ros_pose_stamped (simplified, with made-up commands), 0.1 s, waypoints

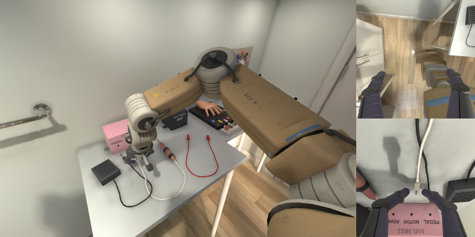R 524 -231 32, 46 -8 -88, 18 98 0, 25, tips 0 -21 146, 0 21 147. L 359 254 333, 0 0 -100, 0 -100 0, 126, tips 0 75 146, 0 -74 147. Base. Head -42 32. Camera 99 -60 492, 63 -57 -53, -67 -74 0
right_pose: {position: {x: 0.5238, y: -0.2308, z: 0.0321}, orientation: {x: 0.091, y: 0.966, z: -0.020, w: 0.242}}
right_gripper: {position: 0.0252}
right_thumb: {thumb_x: 0.0000, thumb_y: -0.0211, thumb_z: 0.1462}
right_index: {index_x: 0.0000, index_y: 0.0208, index_z: 0.1466}
left_pose: {position: {x: 0.3593, y: 0.2537, z: 0.3327}, orientation: {x: 1.000, y: 0.000, z: -0.001, w: 0.000}}
left_gripper: {position: 0.1261}
left_thumb: {thumb_x: 0.0000, thumb_y: 0.0746, thumb_z: 0.1460}
left_index: {index_x: 0.0000, index_y: -0.0740, index_z: 0.1466}
base: {forward: 0.0000, left: 0.0000, turn_left: 0.000}
head: {pan: -0.732, tilt: 0.553}

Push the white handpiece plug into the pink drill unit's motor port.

right_pose: {position: {x: 0.5238, y: -0.2309, z: 0.0179}, orientation: {x: 0.088, y: 0.967, z: -0.022, w: 0.240}}
right_gripper: {position: 0.0256}
right_thumb: {thumb_x: 0.0000, thumb_y: -0.0212, thumb_z: 0.1462}
right_index: {index_x: 0.0000, index_y: 0.0212, index_z: 0.1469}
left_pose: {position: {x: 0.3591, y: 0.2542, z: 0.3325}, orientation: {x: 1.000, y: 0.000, z: -0.001, w: 0.000}}
base: {forward: 0.0000, left: 0.0002, turn_left: 0.000}
head: {pan: -0.729, tilt: 0.553}
